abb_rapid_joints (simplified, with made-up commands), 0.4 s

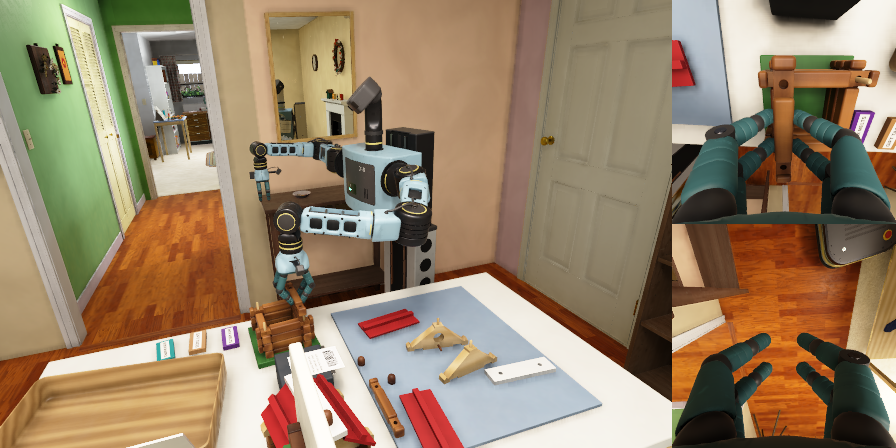R joints 95 109 -87 108 91 -98 -76, 310 -539 159, 0 0 -100, 26 96 0, 26, tips 18 -21 131, 19 21 131, -19 22 131, -19 -21 131. L joints 77 56 -72 90 -98 97 23, 520 315 132, 2 0 -100, 99 -15 2, 13, tips 18 14 130, 19 -15 131, -19 -15 131, -19 14 130. Torso joints 657. Base. Camera 831 1173 674, -43 -83 -36, -88 48 -5
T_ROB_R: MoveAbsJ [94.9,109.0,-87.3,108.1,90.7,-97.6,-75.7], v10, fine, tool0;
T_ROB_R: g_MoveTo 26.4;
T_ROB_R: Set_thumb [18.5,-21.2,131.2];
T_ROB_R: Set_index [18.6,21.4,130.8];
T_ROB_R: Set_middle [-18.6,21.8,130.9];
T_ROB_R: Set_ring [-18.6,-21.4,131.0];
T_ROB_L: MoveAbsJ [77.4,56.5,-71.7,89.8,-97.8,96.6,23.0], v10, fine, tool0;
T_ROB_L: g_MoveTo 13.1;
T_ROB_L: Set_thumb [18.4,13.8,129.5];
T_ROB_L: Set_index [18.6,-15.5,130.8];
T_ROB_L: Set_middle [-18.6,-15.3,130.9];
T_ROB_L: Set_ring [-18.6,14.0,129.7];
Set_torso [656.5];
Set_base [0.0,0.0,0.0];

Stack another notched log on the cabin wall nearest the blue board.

T_ROB_R: Set_thumb [18.5,-20.6,131.2];
T_ROB_R: Set_index [18.6,21.5,130.8];
T_ROB_R: Set_middle [-18.6,21.0,130.8];
T_ROB_R: Set_ring [-18.6,-21.0,130.9];
T_ROB_L: MoveAbsJ [74.7,57.8,-72.4,91.6,-98.8,93.6,23.2], v50, fine, tool0;
T_ROB_L: g_MoveTo 0.0;
T_ROB_L: Set_thumb [18.2,-12.5,115.4];
T_ROB_L: Set_index [18.6,29.2,92.9];
T_ROB_L: Set_middle [-18.6,29.6,93.1];
T_ROB_L: Set_ring [-18.6,-27.1,99.7];
